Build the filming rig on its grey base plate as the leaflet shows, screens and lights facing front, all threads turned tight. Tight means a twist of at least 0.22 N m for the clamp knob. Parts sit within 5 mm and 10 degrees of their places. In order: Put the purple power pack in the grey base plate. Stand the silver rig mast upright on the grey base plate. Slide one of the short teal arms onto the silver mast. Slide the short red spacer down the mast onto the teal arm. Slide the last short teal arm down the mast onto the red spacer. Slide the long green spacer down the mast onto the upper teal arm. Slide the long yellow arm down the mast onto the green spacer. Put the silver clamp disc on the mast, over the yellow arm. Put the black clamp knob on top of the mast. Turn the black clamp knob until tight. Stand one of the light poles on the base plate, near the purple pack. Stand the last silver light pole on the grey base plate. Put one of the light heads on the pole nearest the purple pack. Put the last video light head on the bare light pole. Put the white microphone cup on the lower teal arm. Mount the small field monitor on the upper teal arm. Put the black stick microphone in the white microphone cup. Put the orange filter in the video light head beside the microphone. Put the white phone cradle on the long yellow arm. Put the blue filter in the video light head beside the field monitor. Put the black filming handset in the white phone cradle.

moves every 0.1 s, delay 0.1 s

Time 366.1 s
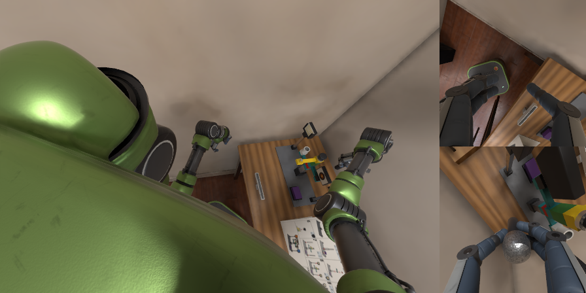C564 R655688321489599500407490534013t500485644i512515646m488516646e588630260 L500696350499600500584501554046t500532645i512469646m488469647e453650261

R459485545500502494500
R449487538500502494500
R444488532501502494500
R447494525
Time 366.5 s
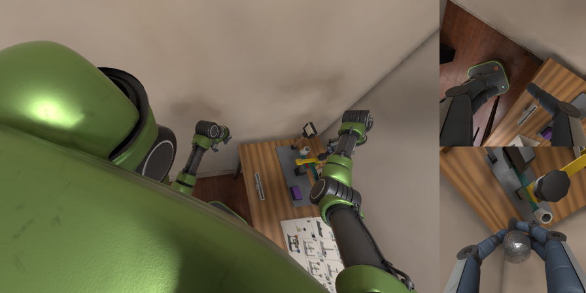C564 R642683338496600499407496537013t500485644i512515646m488516646e583625270 L500696350500600500584501554046t500532645i512469646m488469647e453650260

R454500520501501497500t500522490m500478490
R467505513
R479508508
R489507503
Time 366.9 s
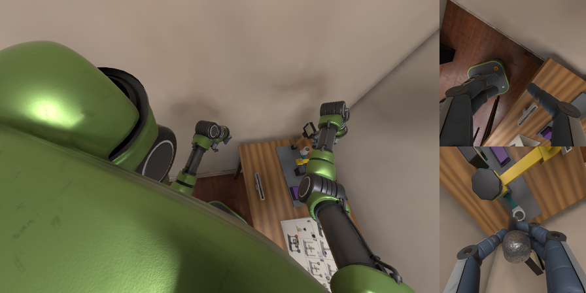C564 R628682346500600500407500538013t500485644i512515646m488516646e576626273 L500696350500600500584500554046t500532645i512469646m488469647e453650261

R495504501
hold
R499500499
hold
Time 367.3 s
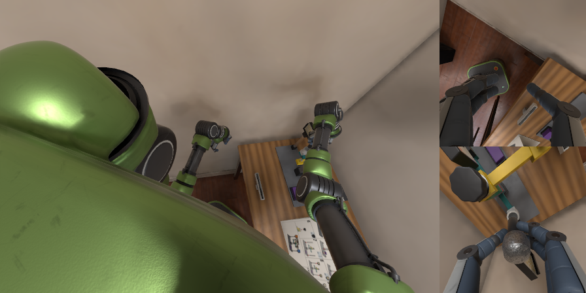C564 R623684347500600500407500538013t500485644i512515646m488516646e574626274 L500696350500600500584501554046t500532645i512469646m488469647e453650261

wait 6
R500499498
R501499497
hold
R500499498
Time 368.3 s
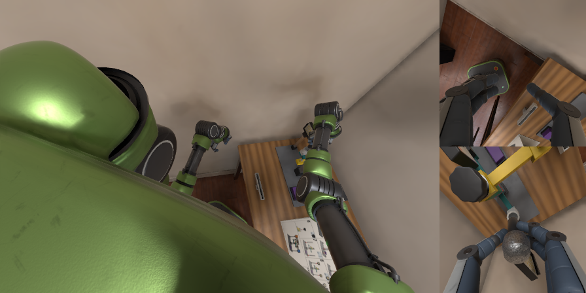C564 R624684347500600500407500538013t500485644i512515646m488516646e574626274 L500696350500600500584501554046t500532645i512469646m488469647e453650261

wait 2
R500507497501500502500
R500514496501500504500
R501516496501500504500
R501513497
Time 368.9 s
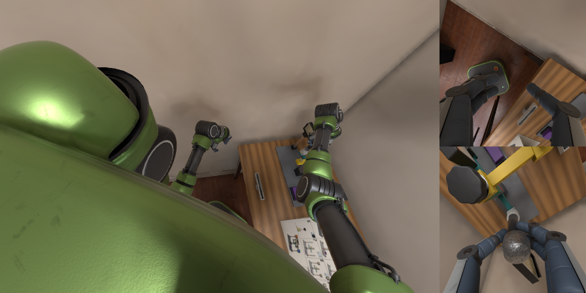C564 R624686347499600501407499538013t500485644i512515646m488516646e575626273 L500696350500600500584500554046t500532645i512469646m488469647e453650261

R500510498
R499511499
R499515499
R499519499
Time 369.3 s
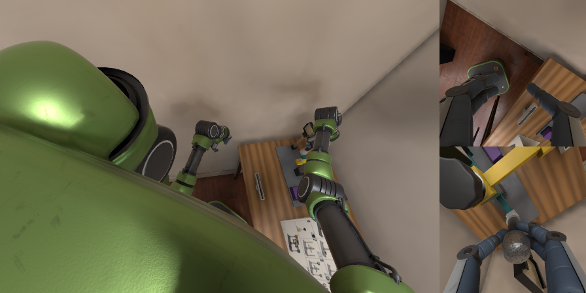C564 R624691347496600501408496538013t500485644i512515646m488516646e575626273 L500696350500600500584501554046t500532645i512469646m488469647e453650261

R500517498
R500512499
hold
hold
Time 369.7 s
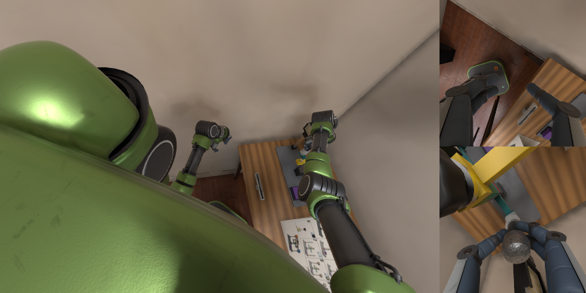C564 R624697346496600501408496538013t500485644i512515646m488516646e576625274 L500696350500600500584501554046t500532645i512469646m488469647e453650261

Rt500521491m500478490
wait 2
Rt500511496i500490496m500489496
R500499498t500501500i500500501m500500501
Rt500499500i500502500m500502500
Rt500498500i500503500m500503500
Rt500497499i500503499m500503499
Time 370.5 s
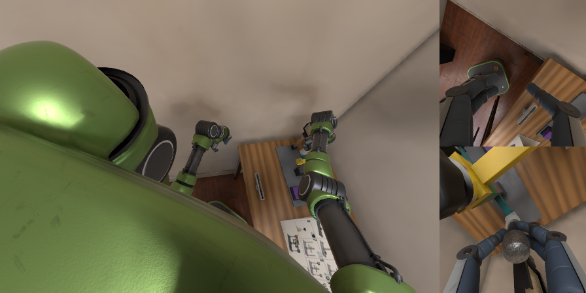C564 R624698347496600501408496538017t500483645i512517647m488518647e576625274 L500696350500600500584501554046t500532645i512469646m488469647e453650261

R500498499t500492500i500509500m500507500
R499492499t500483500i500517500m500517500
R499483499t500483501i500517500
R499473499i500512500m500511500
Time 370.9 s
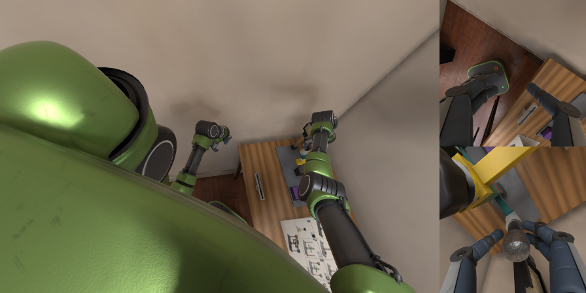C564 R624696346496600501408496538039t500472645i512527647m488528647e576625274 L500696350500600500584501554046t500532645i512469646m488469647e453650261

R500466499
R502463497501502500500
R504463495501503501500t500499500
R510466489502507501500t500499500
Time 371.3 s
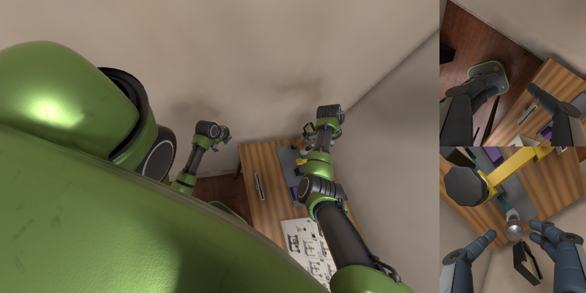C564 R624685346497600502408496539055t500464646i512536647m488535647e575626273 L500696350500600500584500554046t500532645i512469646m488469647e453650261

R515471484503511501500
R522477477505516500500
R528482471506520500500
R531486467506522500500
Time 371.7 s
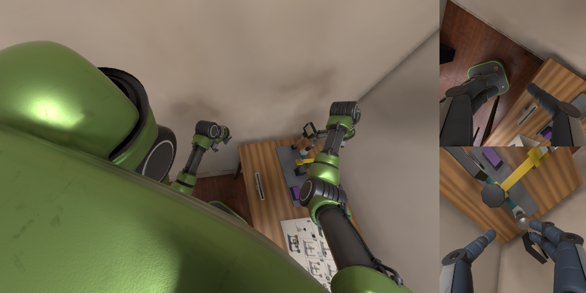C564 R630676341496600507414493551055t500463645i512536647m488536647e577628270 L500696350500600500584501554046t500532645i512469646m488469647e453650261

R532489465506523501500
R531494466506523500500
R530500466506523500500
R529507467506524499500
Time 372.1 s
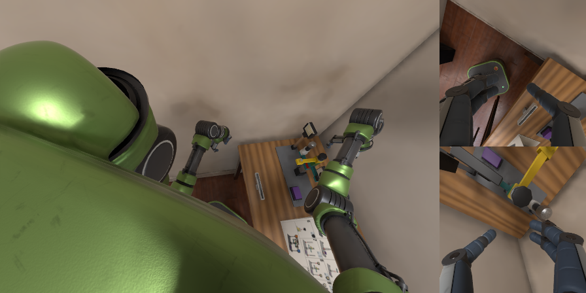C564 R641673330499599515431488572055t500463645i512536647m488536647e582631264 L500696350500600500584500554046t500532645i512469646m488469647e453650261

R529512467505524499500
R527517468505524499500
R527519468505524499500
R525520467504524499500
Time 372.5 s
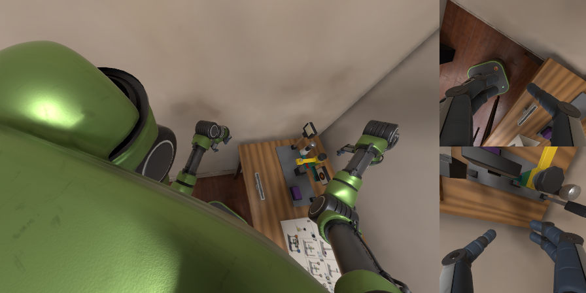C564 R651677319505598521454483587055t500463645i512536647m488536647e585633257 L500696350500600500584500554046t500532645i512469646m488469647e453650261

R524520466504524499500
R523519465503524498500
R522519464503524498500
R520519463503524498500
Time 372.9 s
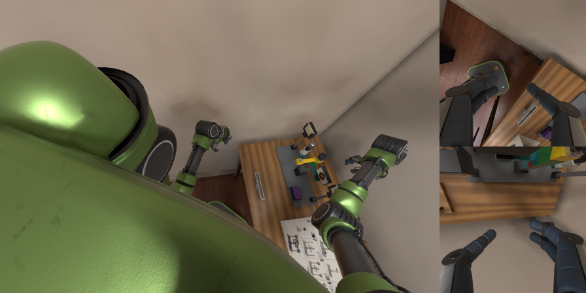C564 R660684308513596523481479596055t500463645i512536647m488536647e587635252 L500696350500600500584501554046t500532645i512469646m488469647e453650261

R519519462503524498500
R518519461503524498500
R517519460502524498500
R515518459501524498500
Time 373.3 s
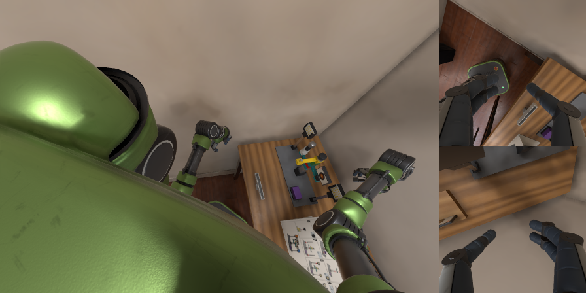C564 R666690296521595522505476597055t500463645i512536647m488536647e588637246 L500696350500600500584501554046t500532645i512469646m488469647e453650261

R513517459501524497500
R511517459501524497500
R509517458501524498500
R508517457500524498500
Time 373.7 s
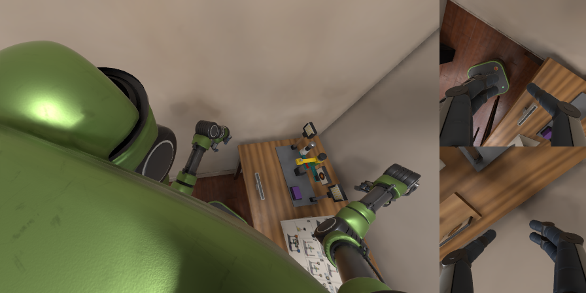C564 R671697282529594516532474591055t500463645i512536647m488536647e589639240 L500696350500600500584501554046t500532645i512469646m488469647e453650261

R506517457500524498500
R503517456499524498500
R500517456499524498500
R496517455499525498500
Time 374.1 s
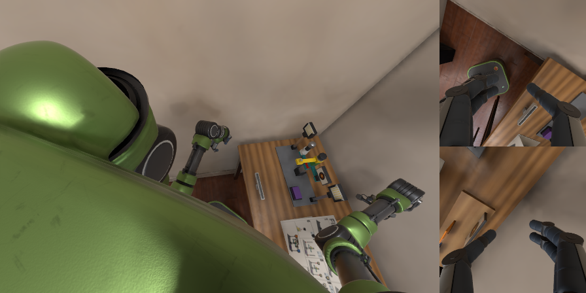C564 R674703267535593507556473578055t500463645i512536647m488536647e588641235 L500696350500600500584501554046t500532645i512469646m488469647e453650261

R491518454498525498500
R486519453498524498500
R482519453498524498500
R478520453497524499500
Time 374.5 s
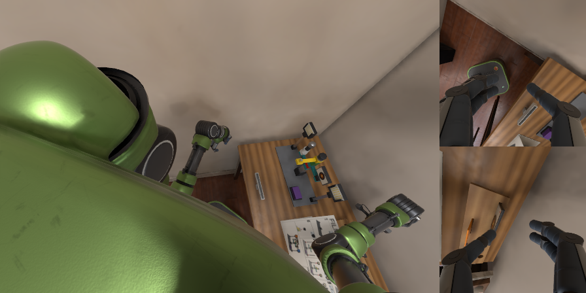C564 R671710249537593493578473556055t500463645i512536647m488536647e586643230 L500696350500600500584501554046t500532645i512469646m488469647e453650261

R476520454497524499500
R475519456497523499500
R474518459497522499500
R477515466497518499500
